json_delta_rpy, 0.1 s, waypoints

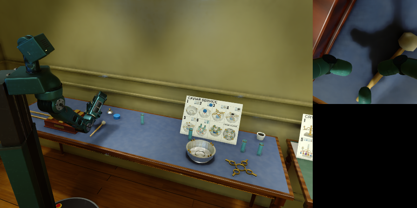R 223 449 73, -9 8 -99, 88 -46 -12, 40, tips 0 -28 137, 25 14 136, -25 14 136. Base. Camera 408 -1104 956, 18 88 -44, 98 -19 3

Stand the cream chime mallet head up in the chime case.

{"arm": {"position": {"x": 25.1, "y": -18.6, "z": -14.1}, "rotation": {"roll": -0.3, "pitch": 0.4, "yaw": -0.2}, "thumb": {"thumb_x": 0.0, "thumb_y": -0.9, "thumb_z": 0.0}, "index": {"index_x": 0.1, "index_y": 0.4, "index_z": 0.4}, "middle": {"middle_x": -0.3, "middle_y": 0.5, "middle_z": -0.2}}}
